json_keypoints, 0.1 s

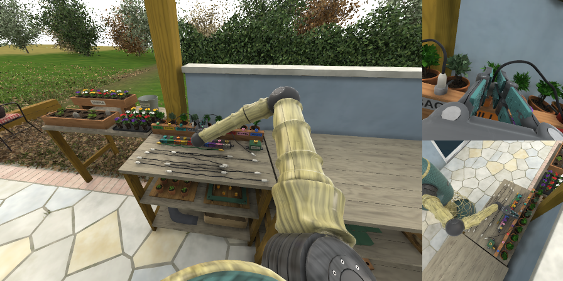R 890 -552 137, 72 -69 0, -69 -72 0, 12. Base. Head -36 35. Camera 122 -52 615, 66 -48 -57, -59 -81 0
{"arm": {"points": [803.3, -468.7, 137.2, 901.2, -540.0, 137.2, 879.0, -563.2, 137.1]}, "base": [0.0, 0.0, 0.000], "head": [-0.626, 0.611]}

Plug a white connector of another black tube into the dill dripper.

{"arm": {"points": [805.9, -468.1, 132.7, 901.7, -541.5, 132.4, 883.3, -560.7, 132.3]}}
